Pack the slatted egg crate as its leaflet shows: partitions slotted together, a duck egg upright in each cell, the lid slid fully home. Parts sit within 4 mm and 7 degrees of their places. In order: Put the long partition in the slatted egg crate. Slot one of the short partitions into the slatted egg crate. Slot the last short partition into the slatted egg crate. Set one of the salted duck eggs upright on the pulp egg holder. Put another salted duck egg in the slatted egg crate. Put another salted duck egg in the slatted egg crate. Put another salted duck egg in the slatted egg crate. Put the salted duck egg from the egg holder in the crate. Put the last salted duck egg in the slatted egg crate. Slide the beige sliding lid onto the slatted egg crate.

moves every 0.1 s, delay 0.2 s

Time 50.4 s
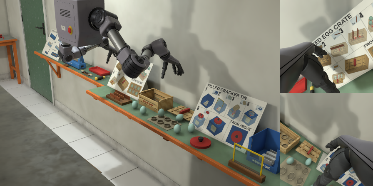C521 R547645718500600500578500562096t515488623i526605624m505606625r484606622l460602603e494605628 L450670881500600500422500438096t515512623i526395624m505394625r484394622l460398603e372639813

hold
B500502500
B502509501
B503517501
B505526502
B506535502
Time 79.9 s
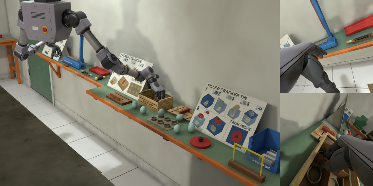C521 R541718793509599495563490423000t515539624i521553626m505554625r488543555l472541551e451642782 L314685970500600500454500411096t515512623i526395624m505394625r484394622l460398603e271654876

R500505500
R500503500
hold
R500500500
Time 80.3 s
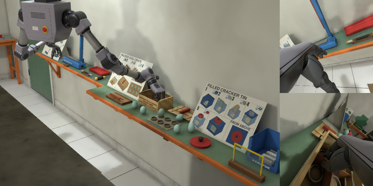C521 R541720793509599495563490423000t515539624i521553626m505553625r488543555l472541551e450643784 L314685970500600500454500411096t515512623i526395624m505394625r484394622l460398603e271654876

hold
Rt502512496i499491496m500496498
Rt501504499i500497499m500498500
Rt500499500i500501500m500501500
hold
Ri500501500
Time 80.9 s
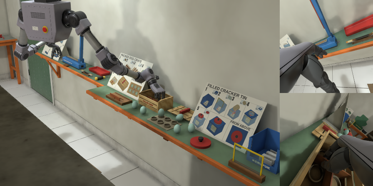C521 R541720793509599495563490423000t515539624i521553626m505554625r488543555l472541551e450643785 L314685970500600500454500411096t515512623i526395624m505394625r484394622l460398603e271654876

Rt500499500i500501500m500501500
Rt500497500i500503500m500503500
Rt500493500i501507500m500506500r500499503l500499502
Rt500495500i501507499r500499505l501498505
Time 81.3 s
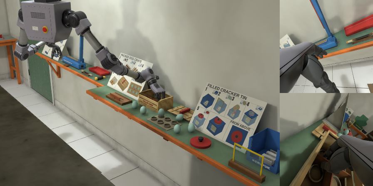C521 R541720793509599495563490423003t515537624i521555626m505555625r488543555l472541551e450643785 L314685970500600500454500411096t515512623i526395624m505394625r484394622l460398603e271654876

Rt500498500i500504499r500499506l501498506
R500498500r500499505l500498505
R500487500r500499505l500499504
R500474499r500499504
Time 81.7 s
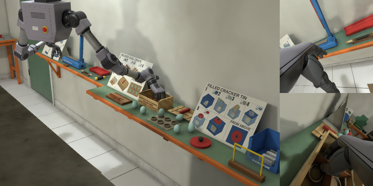C521 R541720793509599495563490423014t515532624i522562625m505561625r488542561l473538556e450643785 L314685970500600500454500411096t515512623i526395624m505394625r484394622l460398603e271654876

R501463499r500499503
R498458500500498500500
R483466506500490501500
R464478512500482502500
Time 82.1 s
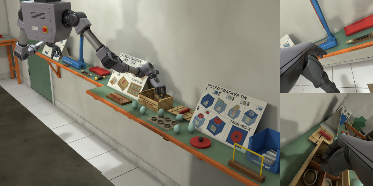C521 R541708793510599495563490423014t515532624i522561625m505561625r489540566l473538559e452639775 L314685970500600500454500411096t515512623i526395624m505394625r484394622l460398603e271654876

R449491515499476503500
R444499517499473503500
R444502519500472503500
R444503519500471504500
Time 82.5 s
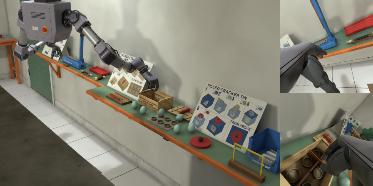C521 R524699799510599496583490445014t515532624i522562625m505561625r489540566l473538559e452626755 L314685970500600500454500411096t515512623i526395624m505394625r484394622l460398603e271654876

R444503518500471504500
R443503518500471504500
R444503518500472503500
R442503519500471503500
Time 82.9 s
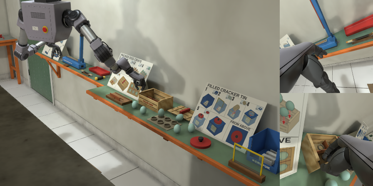C521 R500700807507600498599493485014t515532624i522562625m505561625r489540566l473538559e445619743 L314685970500600500454500411096t515512623i526395624m505394625r484394622l460398603e271654876

R442502519500471503500
R444502518500471503500
R445502518500471503500
R447502517500473503500
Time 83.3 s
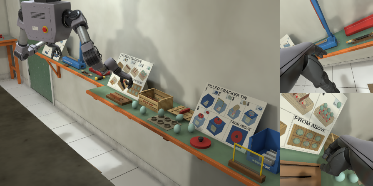C521 R475701815504600499596497527014t515532624i522562625m505561625r489540566l473538559e429624735 L314685970500600500454500411096t515512623i526395624m505394625r484394622l460398603e271654876

R458502515501478502500
R471501511501485502500
R486500505501492501500
hold
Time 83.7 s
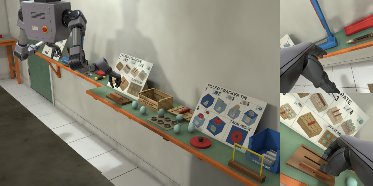C521 R455701822501600500581499559014t515532624i522562625m505561625r489540566l473538559e406630734 L314685970500600500454500411096t515512623i526395624m505394625r484394622l460398603e271654876

hold
R500501500
R500503500t500498500i500502500m500502500
R499513500499500501500
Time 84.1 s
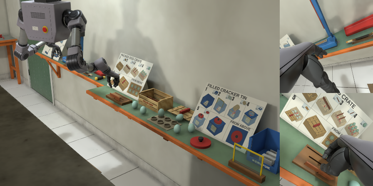C521 R453701823501600500578499563014t515532624i522562625m505561625r489540566l473538559e403631734 L314685970500600500454500411096t515512623i526395624m505394625r484394622l460398603e271654876

R498524500
R497530500500501501500
R498532499
R500528500
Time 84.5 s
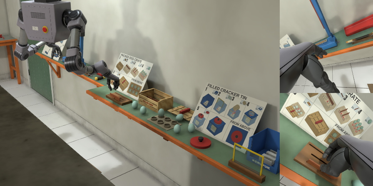C521 R452709823500600499578500563017t515531624i522563625m505563625r489540566l473538559e399634737 L314685970500600500454500411096t515512623i526395624m505394625r484394622l460398603e271654876

R500522500
R500513500
hold
hold
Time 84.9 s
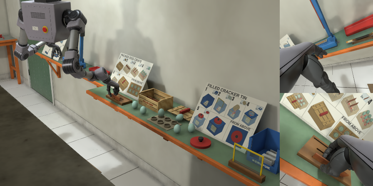C521 R452720822499600500578501562018t515530624i522563625m505563625r489540566l473538559e394640742 L314685970500600500454500411096t515512623i526395624m505394625r484394622l460398603e271654876

R500500499
Rt500502500i500499500m500499500
Rt500505500i500496500m500495500
hold
Rt500504500i500496500m500495500
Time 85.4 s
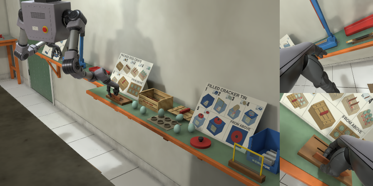C521 R452720822499600500578501562017t515531624i522563625m505563625r489540566l473538559e394640743 L314685970500600500454500411096t515512623i526395624m505394625r484394622l460398603e271654876

Rt500504500i500496500m500495500
Rt500504500i500496500m500495500
Rt500504500i500495500m500495500
Rt500501500i500495500m500499500
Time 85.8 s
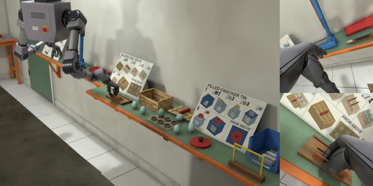C521 R452720822499600500578501562006t515536624i521558625m505557625r489540566l473538559e394640743 L314685970500600500454500411096t515512623i526395624m505394625r484394622l460398603e271654876

Rt500499500i500495500
Rt500505498i500499499m500497498
Rt501512496i500497498m500493497r500500498l500500498
Rt502519494i500494497m500491496r500500497
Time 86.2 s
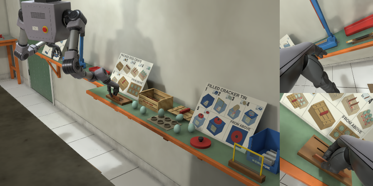C521 R452720822500600500578501562002t515537625i521554626m505555626r489540566l473538559e394640743 L314685970500600500454500411096t515512623i526395624m505394625r484394622l460398603e271654876

R500498500t502517494i499492497l500500497
R500490500m500491495r500500497
R500479501m500490495r500500497l500500498
R504467508l500500498
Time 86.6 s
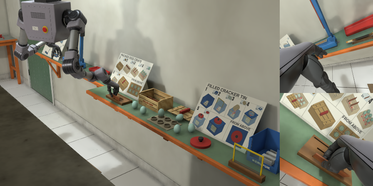C521 R452720822500600500578501562000t515540624i521554625m505554626r489540563l473538557e394640743 L314685970500600500454500411096t515512623i526395624m505394625r484394622l460398603e271654876

R509460517r500500497l500500498
R516461531
R521466542i499491496r500501497l500501498
R523468547
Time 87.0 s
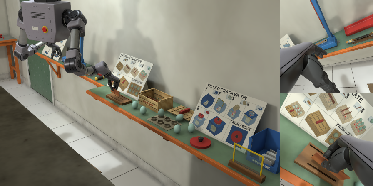C521 R454707826500600500578500562000t515540624i521555625m505554625r489540560l473538555e400637740 L314685970500600500454500411096t515512623i526395624m505394625r484394622l460398603e271654876

R522470544
R518476534r500501499l500501498
R512484524
R506491513
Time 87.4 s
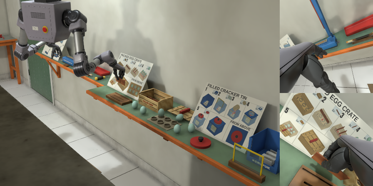C521 R463692845499600500578501562000t515540624i521555625m505553625r488541557l473538553e410648755 L314685970500600500454500411096t515512623i526395624m505394625r484394622l460398603e271654876

Rr500501499l500501499
R500500499
hold
hold
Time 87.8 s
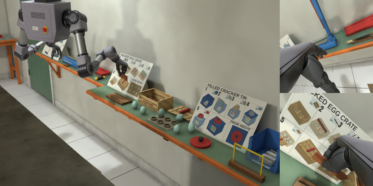C521 R466688852499600500578501562000t515540624i521555625m505553625r488542556l472539551e413652763 L314685970500600500454500411096t515512623i526395624m505394625r484394622l460398603e271654876

B500493496
B498482489
B497469482
B496458476
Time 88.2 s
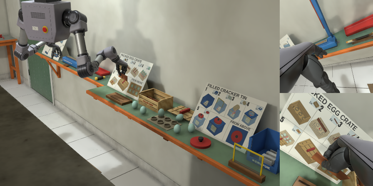C521 R467688851499600500579501562000t515540624i521555625m505553625r488543556l472540551e414652762 L315685970500600500454500411096t515512623i526395624m505394625r484394622l460398603e272654876

B494449471
B493443467
B493438464
B493438464
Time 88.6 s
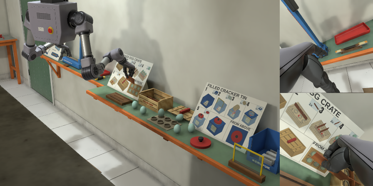C521 R484688832500600500583501556000t515540624i521555625m505553625r488543556l472540551e424652748 L340685962500600500448500415096t515512623i526395624m505394625r484394622l460398603e290654871

B493440465
B493446469
L498500501 B494453473
B496463478
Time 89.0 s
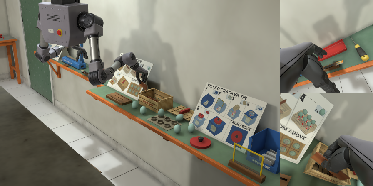C521 R508688801500600500588501547000t515540624i521555625m505553625r488543556l472540551e439652723 L379685945500600500439500421096t515512623i526395624m505394625r484394622l460398603e319654861

B498473484
B499485491
hold
hold
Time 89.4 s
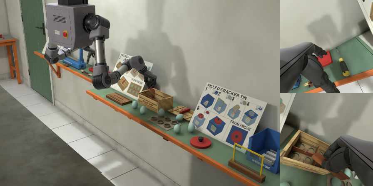C521 R520688779499600500591501541000t515540624i521555625m505553625r488543556l472540551e446652707 L403686932500600500433500425096t515512623i526395624m505394625r484394622l460398603e337654852

hold
hold
hold
hold
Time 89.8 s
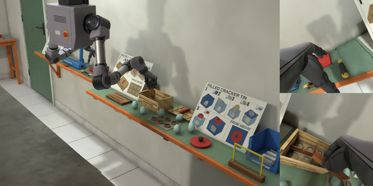C521 R520688779499600500592501540000t515540624i521555625m505553625r488543556l472540551e447652706 L403685932500600500433500426096t515512623i526395624m505394625r484394622l460398603e338654852

hold
hold
R500501503500493500500
R500502507500485500500
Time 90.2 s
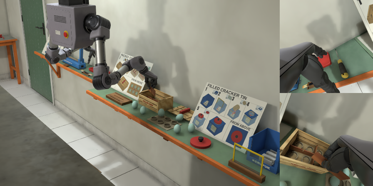C521 R521688778499600500592501540000t515540624i521555625m505553625r488543556l472540551e447652706 L404685932500600500433500426096t515512623i526395624m505394625r484394622l460398603e338654852

R500504510500478500500
R500505512501472500500
R500505514501469500500
R500505514501469500500
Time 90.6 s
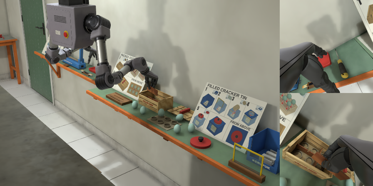C521 R521689782500600499578501562000t515540624i521555625m505553625r488543556l472540551e451650703 L404685932500600500433500426096t515512623i526395624m505394625r484394622l460398603e338654852

R499505515501469500500
R499505514501468500500
R500504514501468500500
R500505514501468500500
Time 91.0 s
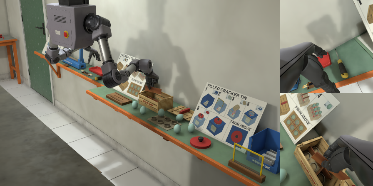C521 R520691787500600500546500589000t515540624i521555625m505553625r488543556l472540551e462645699 L404685932500600500433500426096t515512623i526395624m505394625r484394622l460398603e338654852

R500505515501468501500
R500504515501469501500
R500504515501469500500
R500505514501470500500
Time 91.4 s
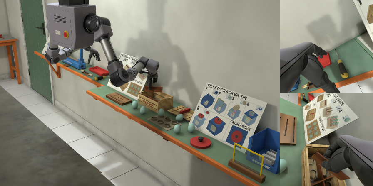C521 R520694794500600501494499600000t515540624i521555625m505553625r488543556l472540551e473645705 L404685932500600500433500426096t515512623i526395624m505394625r484394622l460398603e338654852

R499504511500476501500
R500502508500484500500
R500501504500492500500
hold
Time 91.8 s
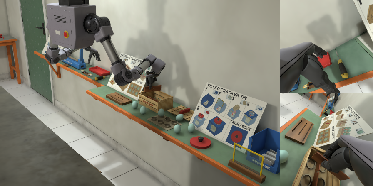C521 R520696799500600502459498591000t515540624i521555625m505553625r488543556l472540551e478649718 L404685932500600500433500426096t515512623i526395624m505394625r484394622l460398603e338654852

hold
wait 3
R499500500
hold
hold
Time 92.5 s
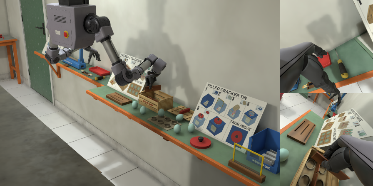C521 R520696800500600502452498588000t515540624i521555625m505553625r488543556l472540551e478650721 L404685932500600500433500426096t515512623i526395624m505394625r484394622l460398603e338654852

hold
R501504499500499500500
R501509497
R500513498
R500517499500499500500
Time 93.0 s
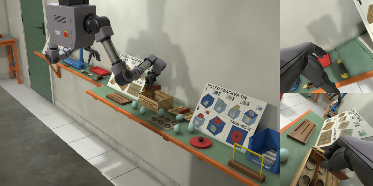C521 R520697800500600502452498588000t515540624i521555625m505553625r488543556l472540551e478650722 L404685932500600500433500426096t515512623i526395624m505394625r484394622l460398603e338654852

R501516499500496500500
R501514499500492500500
R501511498500489500500
R501510498500488500500
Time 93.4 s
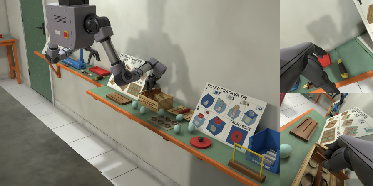C521 R520703799499600502449498586000t515540624i521555625m505553625r488543556l472540551e477652724 L404685932500600500433500426096t515512623i526395624m505394625r484394622l460398603e338654852

R502509498500489500500
R501507498500490500500
hold
hold
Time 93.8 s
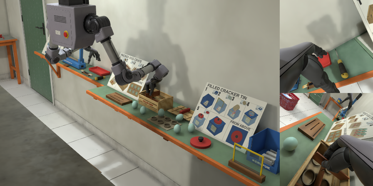C521 R521708798499600502436498576000t515540624i521555625m505553625r488543556l472540551e478653729 L404685932500600500433500426096t515512623i526395624m505394625r484394622l460398603e338654852

hold
R501501500
R501501499
R500502499t502514495i499490496m500492496
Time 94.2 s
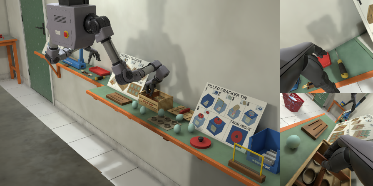C521 R521709798499600502432498573000t515540624i521555625m505553625r488543556l472540551e479653731 L404685932500600500433500426096t515512623i526395624m505394625r484394622l460398603e338654852

R500504499
R500505500
R500505500
R500506500
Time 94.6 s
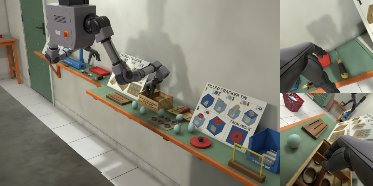C521 R521710797499600502432498573000t515540624i521555625m505553625r488543556l472540551e478653731 L404685932500600500433500426096t515512623i526395624m505394625r484394622l460398603e338654852

R500505500
R500505500
R500505500
R499505500
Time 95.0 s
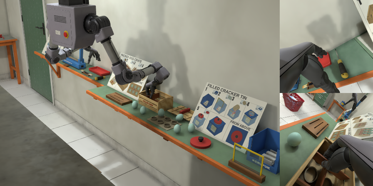C521 R521712797499600502432498573000t515540624i521555625m505553625r488543556l472540551e478653732 L404685932500600500433500426096t515512623i526395624m505394625r484394622l460398603e338654852

R499505500
R500505500
R500505500
R500506500
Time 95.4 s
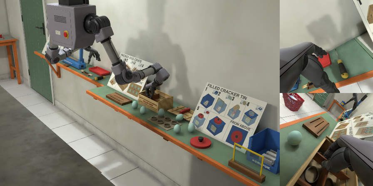C521 R521714798499600502432498573000t515540624i521555625m505553625r488543556l472540551e478654733 L404685932500600500433500426096t515512623i526395624m505394625r484394622l460398603e338654852

R500506500
R500505500
R500505500
R500505500
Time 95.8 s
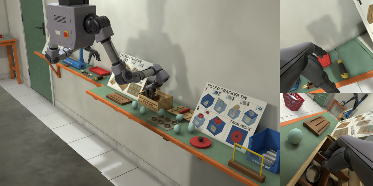C521 R521717798499600502432498573000t515540624i521555625m505553625r488543556l472540551e477654734 L404685932500600500433500426096t515512623i526395624m505394625r484394622l460398603e338654852

R500505500
R500505500
R500505500
R500504500
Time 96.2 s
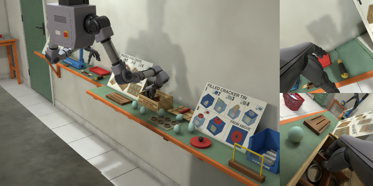C521 R521719798499600502432498573000t515540624i521555625m505553625r488543556l472540551e477654736 L404685932500600500433500426096t515512623i526395624m505394625r484394622l460398603e338654852

R500500500
hold
hold
hold
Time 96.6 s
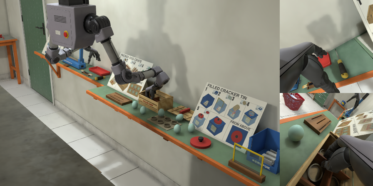C521 R521720798499600502432498573000t515540624i521555625m505553625r488543556l472540551e477654736 L404685932500600500433500426096t515512623i526395624m505394625r484394622l460398603e338654852

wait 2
Rt501513495i499491496m500493496
Rt500506498i500496498m500497498
Rt500499500i500501500m500501500
hold
Rt500499500i500501500m500501500
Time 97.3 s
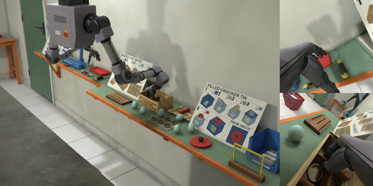C521 R521720798499600502432498573000t515540624i521555625m505554625r488543556l472540551e477654736 L404685932500600500433500426096t515512623i526395624m505394625r484394622l460398603e338654852

Ri500501500m500501500
Rt500498500i500502500m500502500
Rt500494500i500505500m500506500r500499502l500499501
Rr500499505l500499504
Rt500496500r500499505l501498506
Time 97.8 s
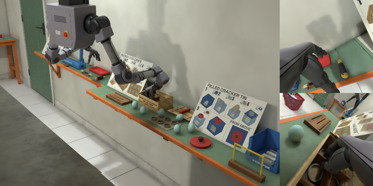C521 R521720798499600502432498573004t515538624i521557625m505556625r488543556l472540551e477654736 L404685932500600500433500426096t515512623i526395624m505394625r484394622l460398603e338654852

Rt500499500r500499506l500498506
R499491500r500499505l500499504
R499479500r500499504l500500503
R500468500
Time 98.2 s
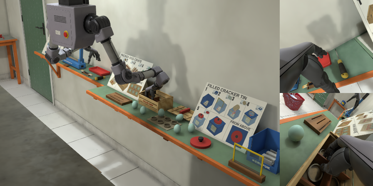C521 R521720798499600502432498573014t515532624i522561625m505561625r488541561l473538556e477654736 L404685932500600500433500426096t515512623i526395624m505394625r484394622l460398603e338654852

R501461500r500500501
R501464500r500500501
R500471500
R499482500
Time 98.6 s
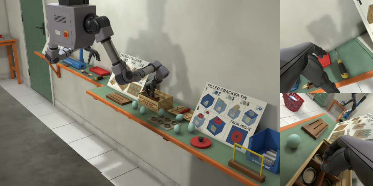C521 R521707798499600502432498573014t515532624i522561625m505561625r489540565l473538559e479653730 L404685932500600500433500426096t515512623i526395624m505394625r484394622l460398603e338654852

R500494500
hold
hold
hold
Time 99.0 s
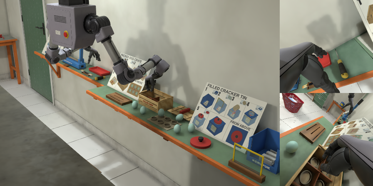C521 R521699798499600502432498573014t515532624i522561625m505561625r489540566l473538559e481651727 L404685932500600500433500426096t515512623i526395624m505394625r484394622l460398603e338654852

hold
Ri500501500
Rt500493501i501509502m500496497
Rt500479503i502524504m500484481
Rt500465501i503533501m500481463
Rt500464498i503532497m500489461
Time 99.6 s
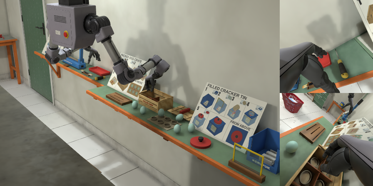C521 R521699798499600502432498573019t515529625i522567627m505559623r489540566l473538559e481650727 L404685932500600500433500426096t515512623i526395624m505394625r484394622l460398603e338654852

Rt500475496i502520496m500498473
Rm500500487
Rm500499494
Rm500501495
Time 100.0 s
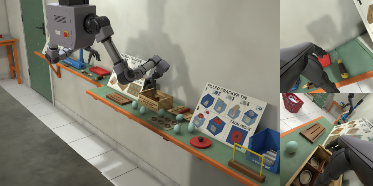C521 R521699798499600502432498573064t515493624i525601626m505543582r489540566l473538559e481650727 L404685932500600500433500426096t515512623i526395624m505394625r484394622l460398603e338654852

R501499497499502499500t500502501i499494501m500501497
R506497485499508498500t500506501i499491501
R510495473499515498500t500509501i499489501
R513495464498524496500t500511501i499490500
